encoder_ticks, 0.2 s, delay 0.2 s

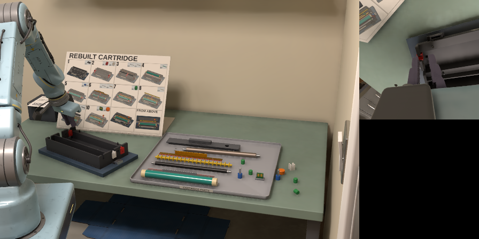R joints -94 43 -8 98 -21 30 45, 111 586 865, 20 24 -95, 75 -67 -1, 18. Torso joints 491. Base. Camera 447 -1078 1529, 3 93 -37, 100 -4 -2
974,2540,1952,3159,1809,2387,2556,18,491,0,0,2048

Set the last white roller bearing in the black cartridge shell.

1008,2499,1867,3216,1887,2345,2703,21,491,0,0,2048
